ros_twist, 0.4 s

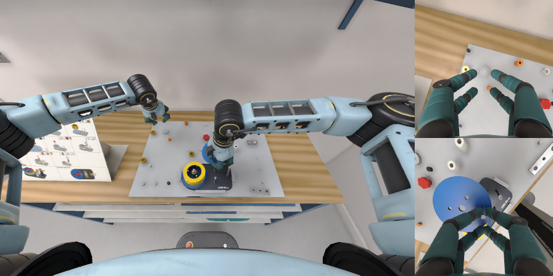R 376 -37 139, 6 5 -100, -86 -50 -8, 0, tips 19 -8 131, 19 9 131, -19 5 130, -19 -5 130. L 595 223 143, 41 11 -91, 26 -97 0, 22, tips 19 19 131, 19 -19 131, -19 -19 131, -19 19 131. Base. Head 0 52. Camera 130 1 582, 62 0 -78, 0 -100 0

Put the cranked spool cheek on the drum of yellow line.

right_twist: {linear: {x: -0.032, y: 0.054, z: -0.002}, angular: {x: 0.04, y: -0.03, z: 1.07}}
right_gripper: {position: 0.000}
right_thumb: {thumb_x: 0.000, thumb_y: 0.000, thumb_z: 0.000}
right_index: {index_x: 0.000, index_y: 0.000, index_z: 0.000}
right_middle: {middle_x: 0.000, middle_y: 0.000, middle_z: 0.000}
right_ring: {ring_x: 0.000, ring_y: 0.000, ring_z: 0.000}
left_twist: {linear: {x: 0.000, y: 0.000, z: 0.000}, angular: {x: 0.00, y: 0.00, z: 0.00}}
left_gripper: {position: 0.022}
left_thumb: {thumb_x: 0.000, thumb_y: 0.000, thumb_z: 0.000}
left_index: {index_x: 0.000, index_y: 0.000, index_z: 0.000}
left_middle: {middle_x: 0.000, middle_y: 0.000, middle_z: 0.000}
left_ring: {ring_x: 0.000, ring_y: 0.000, ring_z: 0.000}
cmd_vel: {linear: {x: 0.000, y: 0.000}, angular: {z: 0.000}}
head: {pan: 0.00, tilt: 0.00}
